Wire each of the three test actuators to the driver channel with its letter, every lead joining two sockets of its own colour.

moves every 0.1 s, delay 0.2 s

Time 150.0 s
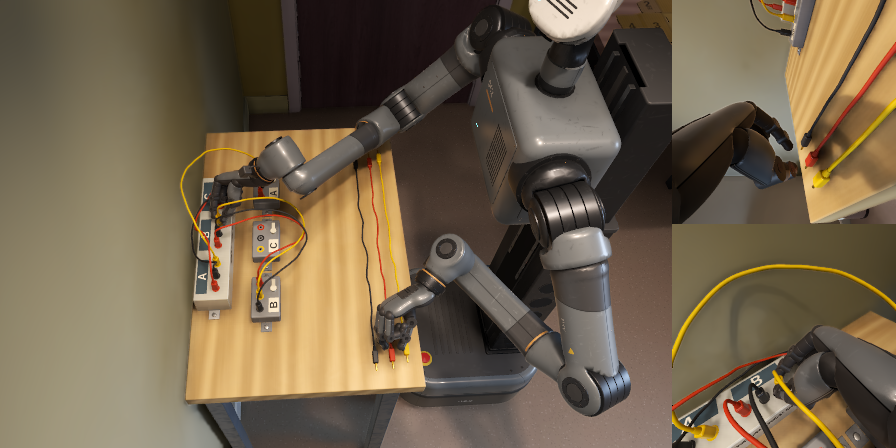C557 R434778431467575443428519566000t514536623i524555625m506545564r487542557e540755494 L530786357495571429596522516007t517470624i525437625m506456575r487459567e610743325

R495513502500491500500t508529487e498496510
R496514501500488500500 L499501500500500499500
R496514501501486499500 L498501501
R497512502501486499500
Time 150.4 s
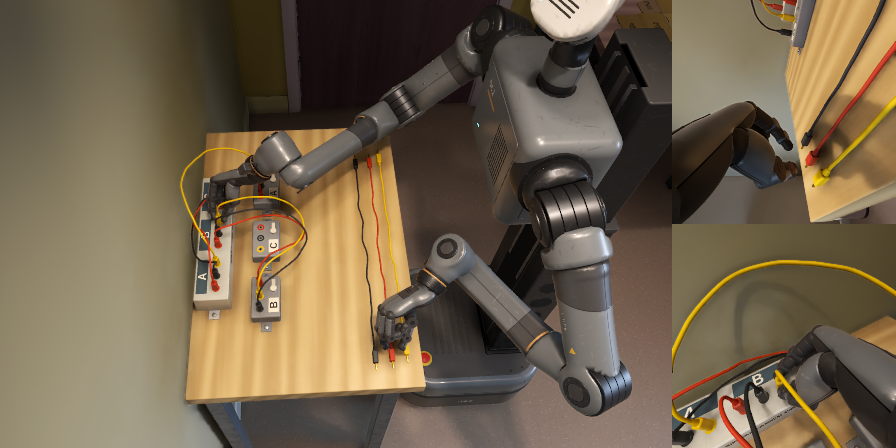C557 R433779431475574438419519556000t508537622i524552624m506545564r486543557e538754498 L531785357495571429596522516007t517470624i525437625m506456575r487459567e610742325

R497510502501487499500 L498500500
R497510502501489499500
hold
R498510502500498500500
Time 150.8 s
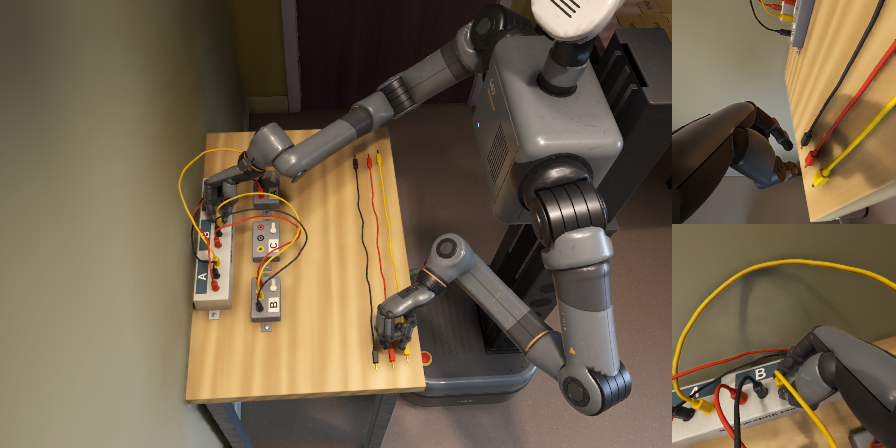C557 R433780431488575435410519539000t508536622i524552624m506545564r486543557e536751502 L531785357496571429596522516007t517470624i525437625m506456575r487459567e610743325

hold
hold
R499510501501500499500
hold
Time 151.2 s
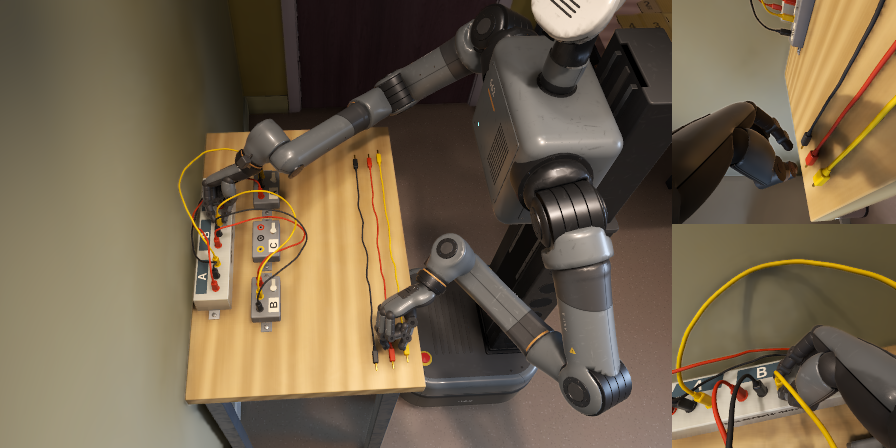C557 R432780431490574434408519535000t508536622i524552624m506545564r486543557e536751502 L531785357496571429596522516007t517470624i525437625m506456575r487459567e610743325

hold
R499505501t512529488i498475486r500500499
R500500500t511526490i498477488
R500497500t511525491i498479489
R500496500t511523492i498480490
